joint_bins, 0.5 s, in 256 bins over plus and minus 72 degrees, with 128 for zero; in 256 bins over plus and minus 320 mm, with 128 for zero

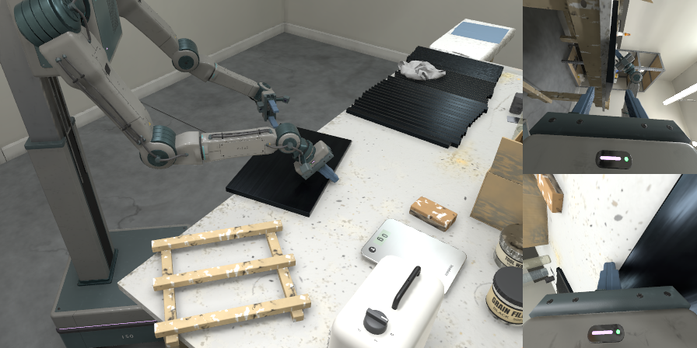R joints 24 -3 70 -8 -49 -88, 761 -220 23, 70 -5 -71, -71 -3 -70, 0. L joints 33 11 25 99 -93 -31, 632 177 10, 14 -99 0, 0 0 100, 56. Torso joints 842. Camera 442 -1242 854, 7 79 -61, 99 -10 -1

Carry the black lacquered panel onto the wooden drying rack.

123 127 142 124 125 128 1 128 128 129 128 128 128 130 128
